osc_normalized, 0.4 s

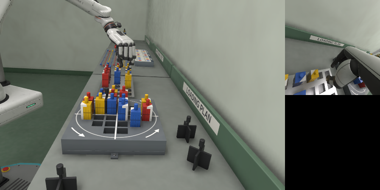R 467 494 180, 7 -1 -100, 96 -27 7, 21, tips 21 37 177, 21 97 178, 9 61 105, -14 57 94, -30 55 84. Camera 907 -492 443, -29 88 -37, 94 34 7

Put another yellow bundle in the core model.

[-0.016, 0.283, -0.110, 0.000, 0.000, 0.000, 0.70, 0.000, 0.000, 0.000, 0.000, 0.000, 0.000, 0.000, 0.000, 0.000, 0.000, 0.000, 0.000, 0.000, 0.000, 0.000]
